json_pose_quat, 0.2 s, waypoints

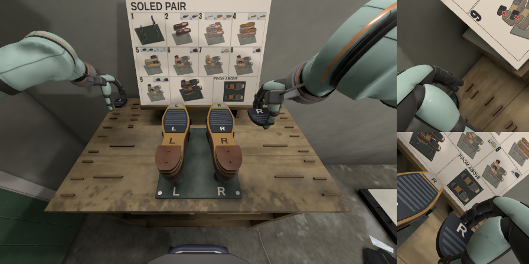R 483 -158 194, 1 -1 -100, 100 4 1, 53, tips 13 6 105, 18 72 106, 4 72 105. L 627 289 134, -1 0 -100, -100 5 0, 81, tips 12 8 104, 18 -87 105, 4 -86 105. Base. Head 0 33. Camera 237 1 420, 64 0 -76, 0 -100 0
{"right": {"position": [0.483, -0.158, 0.194], "rotation": [0.007, 0.694, 0.720, 0.002], "gripper": 0.053, "thumb": [0.013, 0.006, 0.105], "index": [0.018, 0.072, 0.106], "middle": [0.004, 0.072, 0.105]}, "left": {"position": [0.627, 0.289, 0.134], "rotation": [0.004, 0.689, -0.725, 0.000], "gripper": 0.081, "thumb": [0.012, 0.008, 0.104], "index": [0.018, -0.087, 0.105], "middle": [0.004, -0.086, 0.105]}, "base": [0.000, 0.000, 0.000], "head": [0.002, 0.569]}

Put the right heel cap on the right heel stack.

{"right": {"position": [0.451, -0.128, 0.203], "rotation": [0.001, 0.694, 0.720, 0.002], "gripper": 0.038, "thumb": [0.014, 0.020, 0.103], "index": [0.017, 0.062, 0.105], "middle": [0.004, 0.067, 0.104]}, "left": {"position": [0.663, 0.319, 0.116], "rotation": [0.001, 0.692, -0.722, 0.003]}, "head": [-0.001, 0.566]}
